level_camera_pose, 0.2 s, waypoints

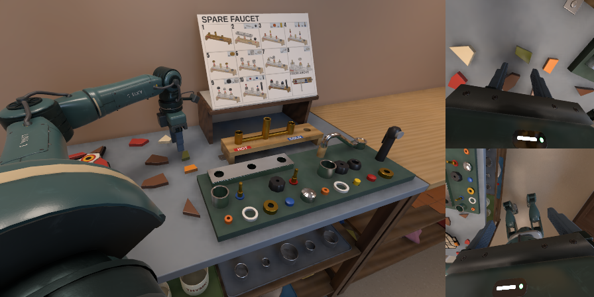R 259 84 105, 0 100 0, 71 0 -71, 110. L -151 372 572, 1 100 0, 49 0 -87, 49. Base. Head 45 34. Camera 435, 0 57 82, 100 0 0
R565521276500600500571500429110 L462593393501600500549500413049 B500500500 E500500

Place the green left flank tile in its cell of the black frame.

R564521276500600500571500429110 B521493500
